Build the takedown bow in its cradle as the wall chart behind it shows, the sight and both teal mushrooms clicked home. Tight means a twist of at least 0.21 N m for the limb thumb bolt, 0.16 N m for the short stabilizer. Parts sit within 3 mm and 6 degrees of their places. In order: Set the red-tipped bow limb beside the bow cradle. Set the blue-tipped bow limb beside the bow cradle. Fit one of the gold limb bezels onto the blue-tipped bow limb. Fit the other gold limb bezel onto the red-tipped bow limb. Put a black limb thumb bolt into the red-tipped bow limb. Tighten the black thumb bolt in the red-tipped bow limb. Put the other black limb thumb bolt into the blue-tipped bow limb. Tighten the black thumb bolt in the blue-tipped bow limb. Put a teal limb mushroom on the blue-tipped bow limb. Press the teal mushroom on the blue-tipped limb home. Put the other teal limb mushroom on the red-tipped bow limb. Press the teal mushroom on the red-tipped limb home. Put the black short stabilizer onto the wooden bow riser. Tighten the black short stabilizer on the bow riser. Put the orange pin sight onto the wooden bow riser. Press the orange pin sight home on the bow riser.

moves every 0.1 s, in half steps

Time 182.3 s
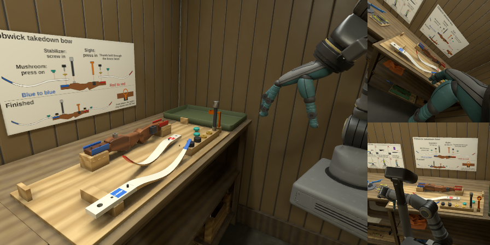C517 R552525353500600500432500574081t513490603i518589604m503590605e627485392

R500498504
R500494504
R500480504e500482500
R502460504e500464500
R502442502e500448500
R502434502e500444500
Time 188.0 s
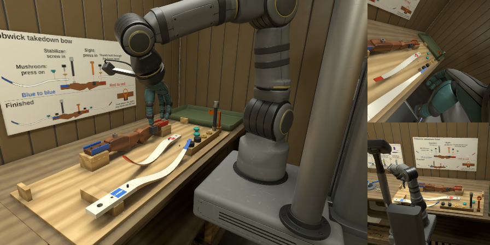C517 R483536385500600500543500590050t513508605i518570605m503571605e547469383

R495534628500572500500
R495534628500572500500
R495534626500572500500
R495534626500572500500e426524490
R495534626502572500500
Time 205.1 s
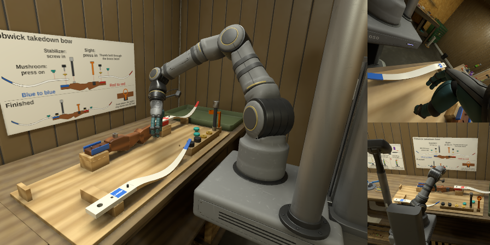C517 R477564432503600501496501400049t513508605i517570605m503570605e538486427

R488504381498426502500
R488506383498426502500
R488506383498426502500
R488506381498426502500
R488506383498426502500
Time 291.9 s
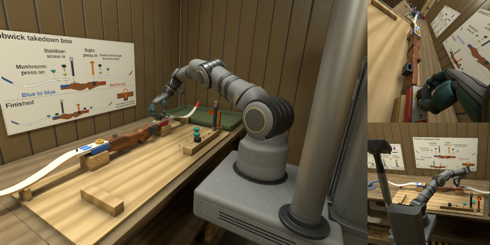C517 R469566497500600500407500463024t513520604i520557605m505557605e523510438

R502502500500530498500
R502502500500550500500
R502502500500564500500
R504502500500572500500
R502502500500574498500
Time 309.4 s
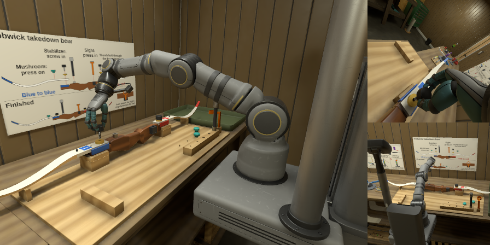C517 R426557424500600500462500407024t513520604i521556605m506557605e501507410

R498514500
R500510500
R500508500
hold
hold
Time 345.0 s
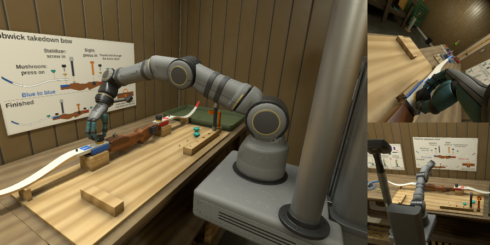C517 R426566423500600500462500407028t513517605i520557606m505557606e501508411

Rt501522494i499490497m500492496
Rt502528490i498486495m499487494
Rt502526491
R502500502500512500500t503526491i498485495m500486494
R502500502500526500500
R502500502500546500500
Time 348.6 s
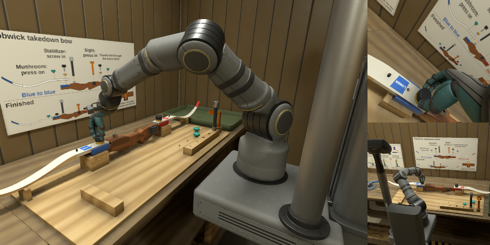C517 R425566423500600499426500567024t511520604i521555605m505557605e508493367

R504502502500530500500
R502498502500496500500
R502498502500486500500
Rt512527490
hold
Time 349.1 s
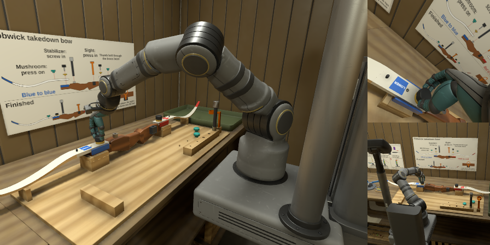C517 R426566424500600500428500569024t512520604i521555605m506557605e508494366

hold
R500500502500490500500
R500500502500480500500t508521494i497489497m499488496
R500498502500472500500t503507499i499496499m500496499
R500498502498472500500t499500500i500501500m500501500
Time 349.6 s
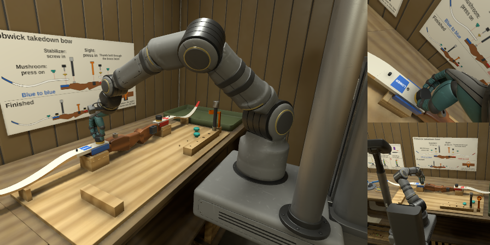C517 R426566424500600500421500562025t514519605i520556605m505557605e509491370

R500488500t499499500m500502500
R502476500500490500500t499499500i500502500m500502500
R502466500t500499500i500502500m500503500
R502462502t500496500i500506500m500505500
R500468502t500494500i500508500m500506500
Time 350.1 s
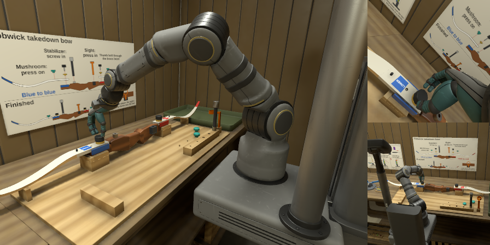C517 R426562423500600500416500555032t513516605i521560606m505561605e511488372

R500478502t500496500
R500488502i499503500
hold
Rt500501500
hold
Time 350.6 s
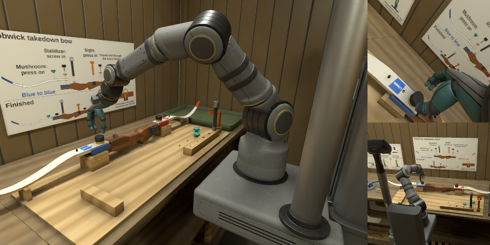C517 R426559424500600500417500555040t513513605i520566606m505566605e512487372

hold
R506488504t500499500i500502500m500501500
R512474509498504500500
R523460519498508502500i500501500m500501500
R536456532500514500500
R557464549500520500500
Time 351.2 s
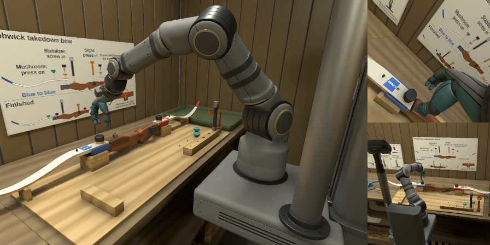C517 R429553427500600499419500559042t513512605i520567606m505567605e515485372

R575476562500528500500e528480491
R594496575500534500500
R604508584500538500500
R610518588500540500500
R611522592500542498500
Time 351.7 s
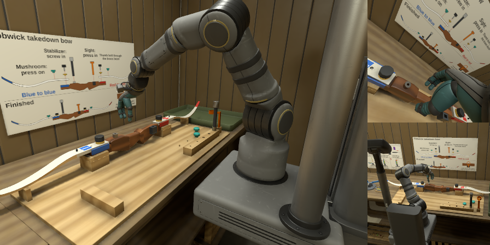C517 R448553442499600499436500577042t513512605i520567606m505567605e520481372

R611524592500542498500
R611524592500542498500
R611524592500542500500
R613524590500542500500e489504517
R613524590500542500500
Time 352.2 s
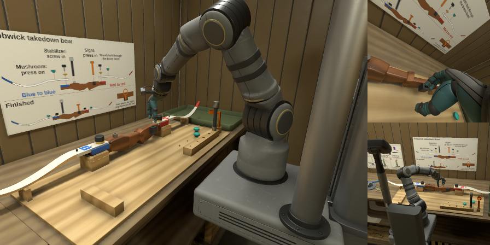C517 R471558460499600499461500592042t513512605i520567606m505567605e521479375

R611524590500542498500
R611524590500542498500
R611526592500542498500
R611526592500540500500
R611528590500540500500
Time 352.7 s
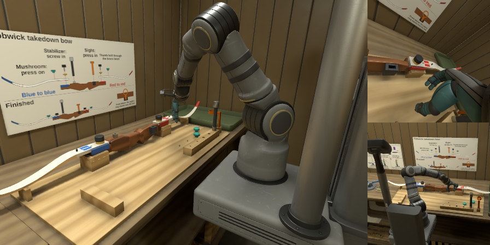C517 R493563478499600499488501599042t513512605i520567606m505567605e517481383

R610530588500540500500
R608536586502540498500
R596546577502536498500
R581554566500530500500
R558556547500522500500
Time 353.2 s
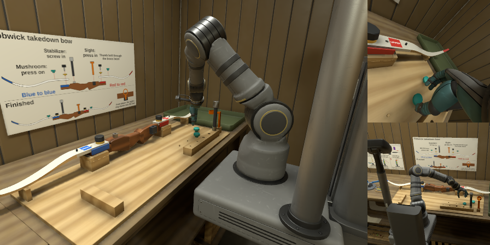C517 R513572493500600499514501599042t513512605i520567606m505567605e513486398

R536552530500514500500
R519538515
R508524506
R504512502
hold
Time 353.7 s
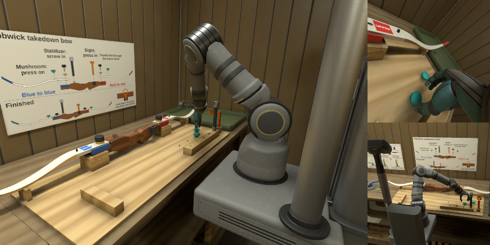C517 R517578496500600499518501598042t513512605i520567606m505567605e512489404

hold
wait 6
R498514502
R498528502
R498542502
R500546502502502500500t500503500i500497500m500497500
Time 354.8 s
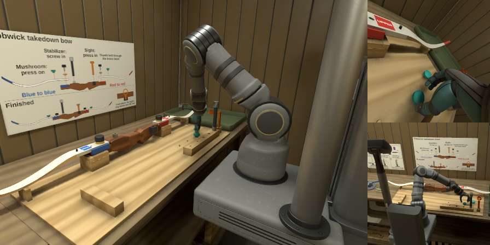C517 R516581496500600499518501598042t513512605i520567606m505567605e511490406

R500538500t500505500i500495500m500495500
R502526500t500505500i500495500m500495500
R500514500t500505500i500494500m500495500
Rt500505500i500494500m500495500
Rt500505500i500494500m500495500
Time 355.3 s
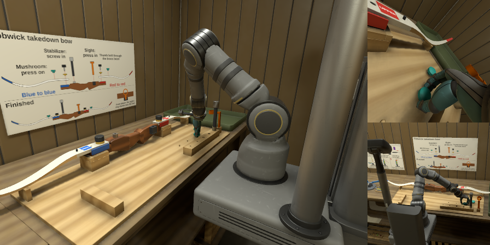C517 R516587496500600500519500598029t513518605i520560606m505560606e511492409

Rt500501500i500499500m500494500
Rt500506499i500497499m500497499
Rt501517495i499492498m500494497
Rt503527491i498488496m500490495
Rt503528490i498486496m499488495
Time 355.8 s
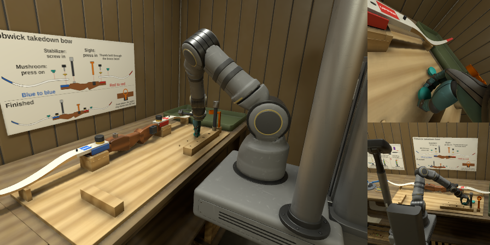C517 R516587496500600500519500598025t513520604i520558605m505558605e511492409

Rt503527490i498485496m499487495
hold
R500492500
R500478500i498485495
R494458496
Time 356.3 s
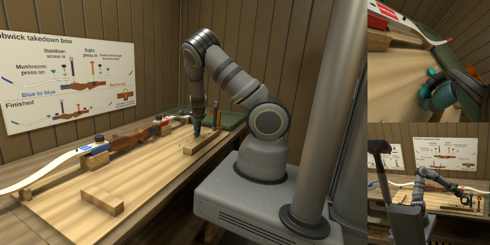C517 R516586496500600500519500598024t513521604i520558606m504558605e511491408

R487436489500498500500
R471422474500496500500e488488431
R450418455500494500500e485490413
R429426436500494500500e481498399
R412442421500492500500
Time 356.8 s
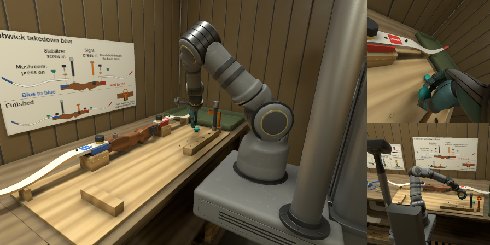C517 R510572490499600500516500599024t513521604i521557605m504557605e509489395

R402458413498492498500
R397468408498492498500
R393476406498492500500
R393478406500490500500
R393480406500490500500
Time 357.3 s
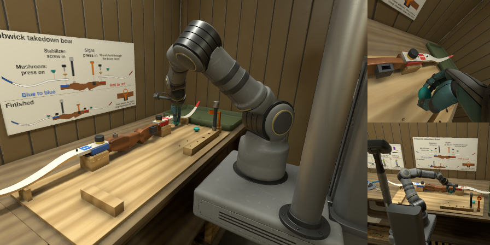C517 R489565472500600500510500599024t513521604i521557605m504557605e507492374

R395480406500490500500
R395480404500490500500e502536428
R395480404500490500500
R393480404498490500500
R393480406498490500500
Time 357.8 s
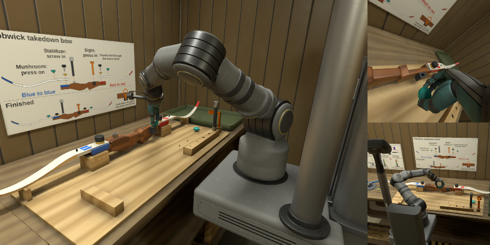C517 R468561453500600501503499600024t513521604i521557605m504557605e507499359

R395480406498492500500
R395480406500490500500
R395480406500490500500
R393480406500490502500e491532487
R395480406498490502500e484532495
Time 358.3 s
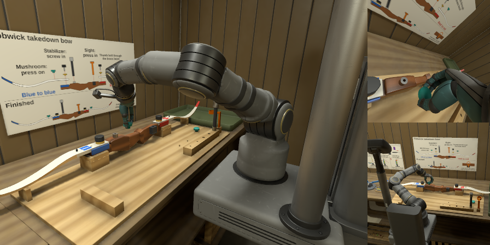C517 R446557434500600501497499600024t513521604i521557605m504557605e507505354

R395482406498490502500
R395484406498490500500
R395488406500490500500
R400498413500492500500
R410512421500492502500
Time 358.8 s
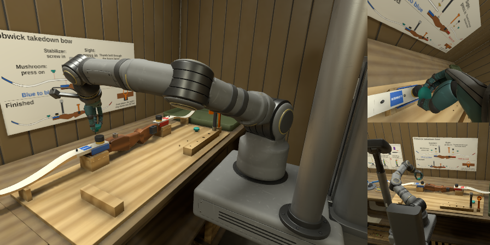C517 R425554415500600501491499600024t513521604i521557605m504557605e502511357

R429526438
R452534457498494502500
R473534477
R487528489
R494518496
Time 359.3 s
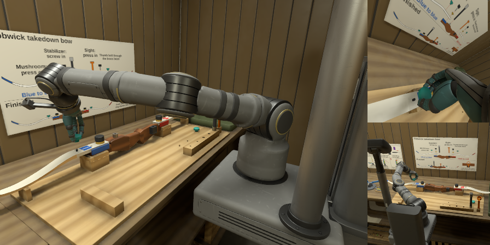C517 R415560405500600500487500599024t513521604i521557605m504557605e497517362

Rt502526490i497484495
hold
hold
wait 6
R502508502
R502518500
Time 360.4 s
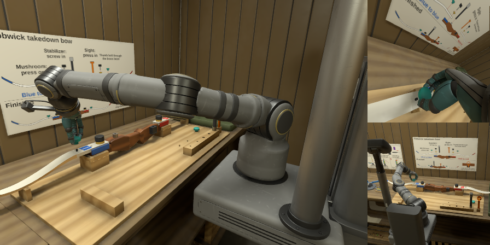C517 R414561405500600500487500599024t513521604i520558605m504557605e497518362

R502524500
R502524500
R502518502
R502514502
hold
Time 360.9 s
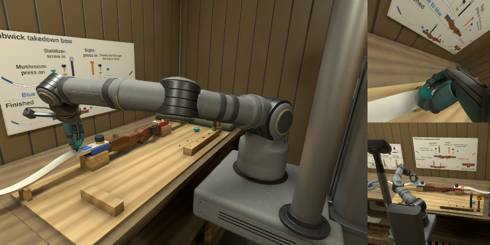C517 R415566405500600500487500599024t513521604i520558605m504557605e497519361

hold
Rt501526491m501487495
hold
hold
R500502502t501514496i499492498m499493498
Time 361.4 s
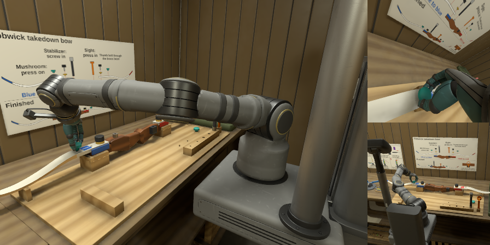C517 R415566405500600500487500599024t511521604i520557605m506557605e497520361

Rt501500500i500501500m499500500
Rt502500500m499501500
Rt501499500i500502500m500502500
R502488502t501499500i500502500m500502500
R502478504t500498500i500503500m500503500
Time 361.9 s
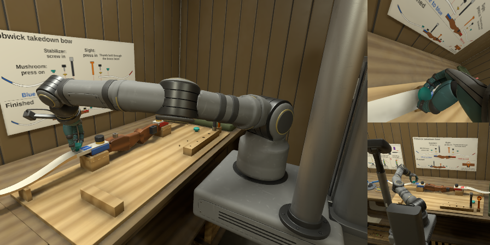C517 R414567405500600500487500599029t512518605i520560606m505560605e497520361

R501472514t501495500i500505500m500505500
R499478526t501496500i500503500m500503500
R498490536t501498500
R498500536
R499510528
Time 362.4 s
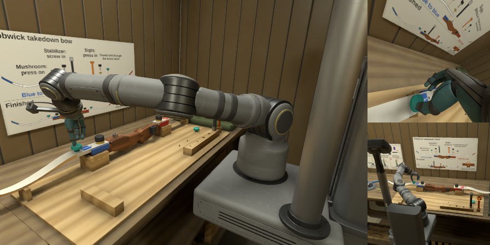C517 R414563409500600500487500599037t513514605i520564606m505564605e496518364

R499518516e494516504
R500524506t500501500
R500532504
R500534504
R500538504t499504500
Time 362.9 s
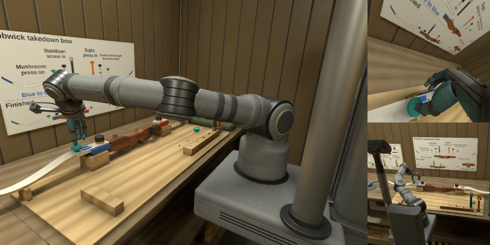C517 R414564411499600499487501599039t513512604i520564606m505564605e496519364

hold
R498534502
R498524502t498505501
R498510502t498506501
R500494502
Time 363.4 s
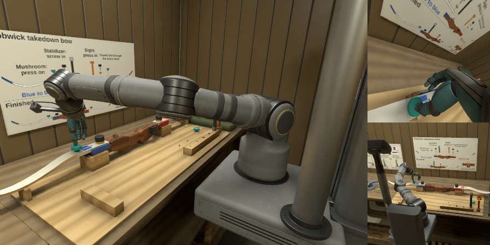C517 R414564411499600497487503599038t513513604i520564606m505564605e496519365

R500480502t498506500
R500476504t499506500
R502474504t500502500
R502484502t501498500
Rt501497500
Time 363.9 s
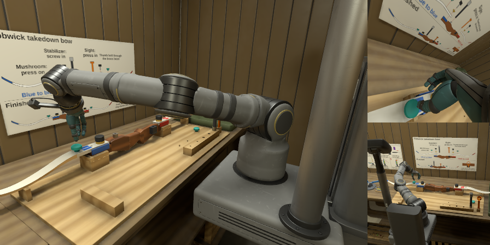C517 R414561411500600500487500599033t512518605i520564606m505564605e496518365

Rt501497500
hold
hold
R509494513500502500500t500496500i500503500m500504500
R521488523
R542486544500504500500m500503500
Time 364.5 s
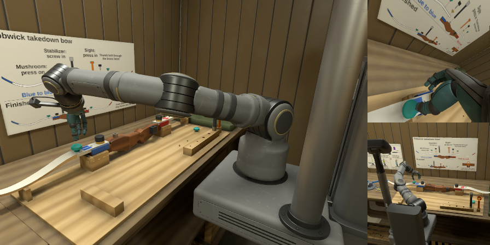C517 R415560412500600500488500599041t513513605i520566606m505566605e496517365

R561490563500506500500
R582500582500508500500i500501500
R595508597500510500500e521474473
R605514606500510498500
R606516610500512498500
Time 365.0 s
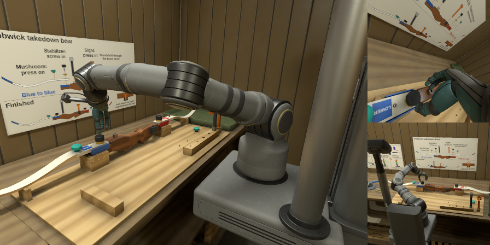C517 R430560428500600500493500600043t512512605i520567606m505567605e501511359

R606516608500512500500
R606518610502512500500
R606518610502510500500
R606518610502510498500e496480532
R606518610500510498500e494480540
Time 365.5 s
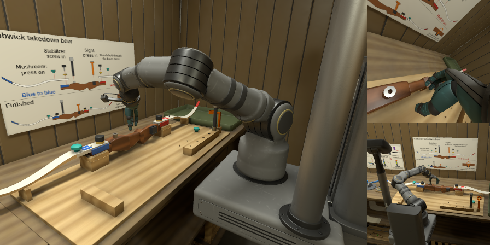C517 R449563447500600500500500600043t512512605i520567606m505567605e502505362

R606518610500512500500e491482548
R606518610500512500500
R606518608500512500500
R606518608500512500500
R606516608500510500500
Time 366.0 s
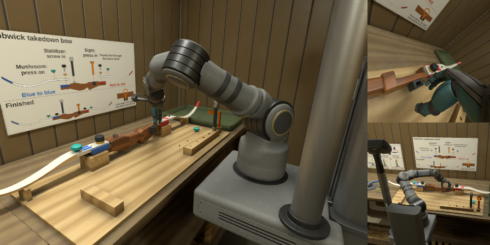C517 R473567471500600500508500600043t512512605i520567606m505567605e501501374

R604518610500510500500
R606516610502510500500
R606518610502512500500e505494596
R606518608502512500500e509500601
R604518608500512500500e515504603
